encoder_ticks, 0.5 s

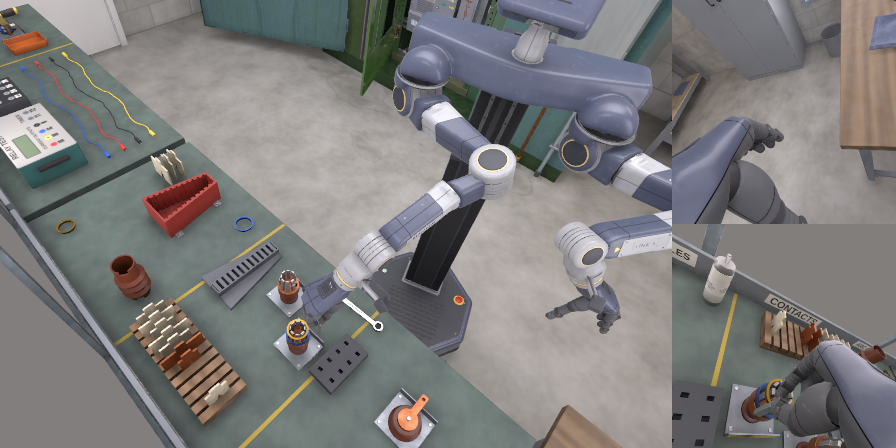R joints -45 89 109 76 -107 -31 19, 622 -222 169, 6 -4 -100, 75 -66 7, 0, tips 15 39 124, 16 56 125, 7 44 64, -10 41 57, -22 41 51. L joints 53 94 -93 109 76 -115 158, 410 309 250, 11 -5 -99, 23 -97 7, 96, tips 15 12 123, 21 -106 124, 4 -106 125, -13 -107 122, -28 -104 102. Torso joints 683. Base. Camera 1002 -67 1051, -59 -21 -78, -40 91 6
1541,3065,3290,2917,835,1693,2263,0,15,39,124,16,56,125,7,44,64,-10,41,57,-22,41,51,2654,3121,991,3288,2914,744,3840,96,15,12,123,21,-106,124,4,-106,125,-13,-107,122,-28,-104,102,683,0,0,2048

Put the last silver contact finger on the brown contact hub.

1529,3077,3246,3084,821,1640,2353,0,17,51,120,18,46,121,7,44,63,-10,43,56,-21,41,51,2654,3122,988,3288,2913,747,3841,96,15,12,123,21,-106,124,4,-106,125,-13,-107,122,-28,-104,102,683,0,0,2048
